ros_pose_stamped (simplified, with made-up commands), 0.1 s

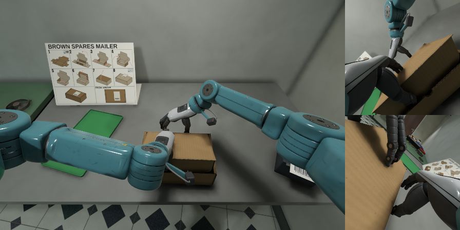R 571 -14 864, -3 7 -100, 11 99 7, 66, tips 15 9 125, 21 89 126, 4 91 125. L 440 15 911, 18 -2 -98, -97 13 -18, 82, tips 15 -1 124, 21 -98 125, 4 -98 125. Base. Head 0 45. Camera 145 0 1379, 71 0 -70, 0 -100 0
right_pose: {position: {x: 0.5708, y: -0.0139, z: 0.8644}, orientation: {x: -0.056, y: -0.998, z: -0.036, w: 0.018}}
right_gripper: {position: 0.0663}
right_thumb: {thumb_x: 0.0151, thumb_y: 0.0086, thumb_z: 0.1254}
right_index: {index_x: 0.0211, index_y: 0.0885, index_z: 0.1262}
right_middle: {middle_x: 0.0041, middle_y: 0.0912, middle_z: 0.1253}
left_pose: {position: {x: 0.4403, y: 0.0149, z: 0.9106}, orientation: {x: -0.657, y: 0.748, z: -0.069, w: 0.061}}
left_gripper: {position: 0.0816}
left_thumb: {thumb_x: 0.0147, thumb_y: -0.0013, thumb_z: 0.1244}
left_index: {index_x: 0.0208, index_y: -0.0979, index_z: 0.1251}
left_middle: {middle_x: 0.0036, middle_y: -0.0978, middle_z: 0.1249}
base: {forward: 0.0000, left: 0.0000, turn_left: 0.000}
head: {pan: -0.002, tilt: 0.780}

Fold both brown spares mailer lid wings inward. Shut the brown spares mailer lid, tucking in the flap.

right_pose: {position: {x: 0.5710, y: -0.0141, z: 0.8644}, orientation: {x: -0.056, y: -0.998, z: -0.036, w: 0.017}}
right_gripper: {position: 0.0766}
right_thumb: {thumb_x: 0.0151, thumb_y: 0.0006, thumb_z: 0.1244}
right_index: {index_x: 0.0211, index_y: 0.0935, index_z: 0.1251}
right_middle: {middle_x: 0.0041, middle_y: 0.0935, middle_z: 0.1253}
left_pose: {position: {x: 0.4361, y: 0.0145, z: 0.9092}, orientation: {x: -0.658, y: 0.748, z: -0.067, w: 0.059}}
left_gripper: {position: 0.0665}
left_thumb: {thumb_x: 0.0149, thumb_y: -0.0066, thumb_z: 0.1249}
left_index: {index_x: 0.0209, index_y: -0.0933, index_z: 0.1252}
left_middle: {middle_x: 0.0038, middle_y: -0.0941, middle_z: 0.1251}
base: {forward: -0.0002, left: 0.0000, turn_left: 0.000}
head: {pan: 0.000, tilt: 0.780}
